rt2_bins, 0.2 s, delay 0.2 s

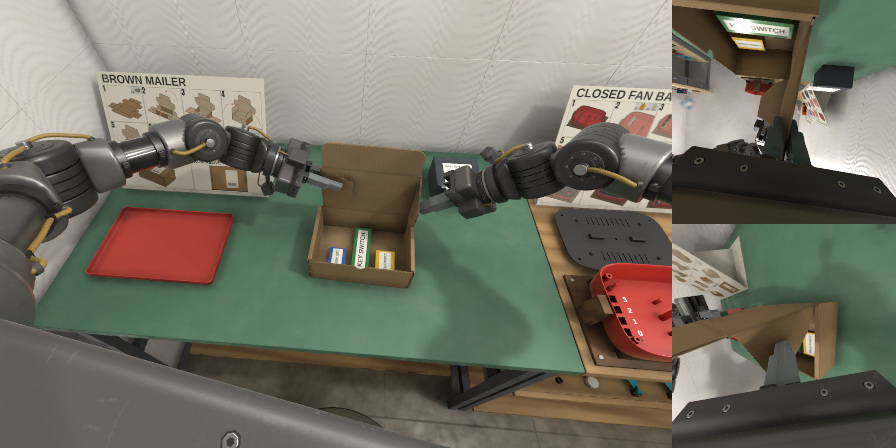R 574 -57 173, 2 72 -70, 23 -68 -70, 0. L 588 133 184, 11 -93 -35, 99 7 13, 8. Base. Head 14 54. Camera 121 18 697, 57 14 -81, 24 -97 0

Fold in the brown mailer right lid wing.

0 119 127 120 128 128 128 254 117 126 124 133 98 127 243 128 128 128 128 128
